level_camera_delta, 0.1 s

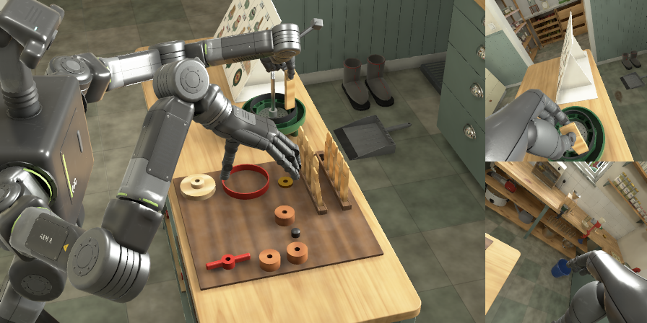R -5 843 1052, 7 100 -6, 100 -7 6, 96, tips 15 -12 123, 21 106 124, 4 106 125, -13 107 122, -28 104 102. L 82 1144 1847, 26 95 17, 49 2 -87, 0, tips 16 -38 123, 17 -56 125, 7 -45 63, -10 -43 56, -22 -42 51. Base. Camera 1357, -2 62 79, 100 4 0

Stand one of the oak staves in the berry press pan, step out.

R500500500500500500500 L494511511500467501501t502491497i501509497m500500500r500500500l500500500 B500500500
